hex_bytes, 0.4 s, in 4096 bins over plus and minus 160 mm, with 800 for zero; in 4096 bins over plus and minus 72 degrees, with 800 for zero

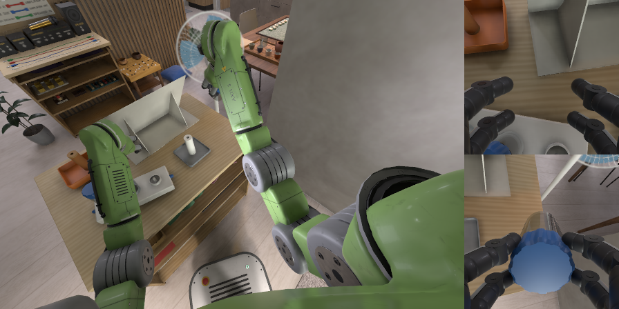R -49 370 590, -10 80 59, 71 -36 61, 37, tips 19 -26 145, 18 27 145, -18 28 145, -18 -28 145. L -408 529 396, -37 82 45, 78 0 63, 55, tips 18 36 147, 18 -35 147, -18 -35 147, -18 35 146. Base. Camera 716, 0 81 59, 100 0 0

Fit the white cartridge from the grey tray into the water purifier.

800800800800800800D2D80080080080080080080080080080080080067DC246FD7398228F2902800800800800800800800800800800800800800800800
